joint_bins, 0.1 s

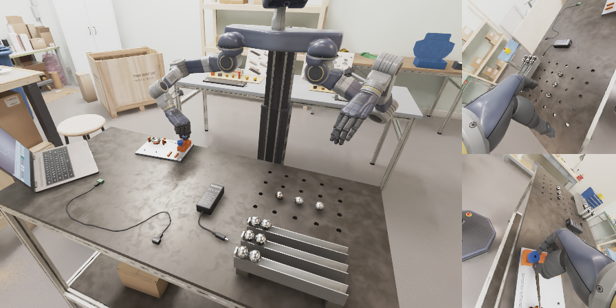R joints 85 76 -95 96 111 -73 -73, 389 -307 63, 0 1 -100, 22 98 1, 7, tips 12 31 124, 15 62 124, 7 45 62, -10 43 56, -22 42 51. L joints 81 69 -47 106 87 -99 -13, 404 357 242, 0 1 -100, -87 49 0, 96, tips 15 12 123, 21 -106 124, 4 -106 125, -13 -107 122, -28 -104 102. Torso joints 684. Base. Camera 1225 306 645, -76 -34 -56, -41 91 1

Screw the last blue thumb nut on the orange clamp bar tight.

137 129 124 138 120 143 150 0 128 128 128 128 128 128 128 128 128 128 128 128 128 128 128 128 128 128 128 128 128 128 255 128 128 128 128 128 128 128 128 128 128 128 128 128 128 128 128 128 128 128
